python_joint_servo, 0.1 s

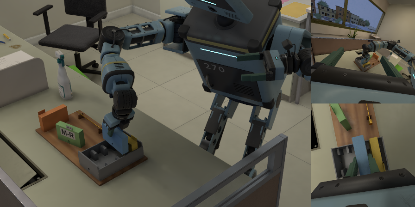R joints 130 26 -116 83 -88 95 159, 557 -252 147, -12 -43 -90, -97 26 0, 29. L joints 60 66 6 136 -75 45 2, 427 209 484, 53 -84 -7, -84 -54 8, 110. Torso joints 354. Base. Camera 1651 731 1164, -69 -49 -52, -56 83 -4
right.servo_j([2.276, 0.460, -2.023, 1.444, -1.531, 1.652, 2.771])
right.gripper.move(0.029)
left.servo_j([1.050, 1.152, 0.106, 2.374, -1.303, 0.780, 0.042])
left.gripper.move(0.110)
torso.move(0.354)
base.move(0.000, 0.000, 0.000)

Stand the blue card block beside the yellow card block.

right.servo_j([2.266, 0.460, -2.026, 1.441, -1.539, 1.643, 2.771])
right.gripper.move(0.021)
left.servo_j([1.047, 1.152, 0.110, 2.375, -1.302, 0.781, 0.042])
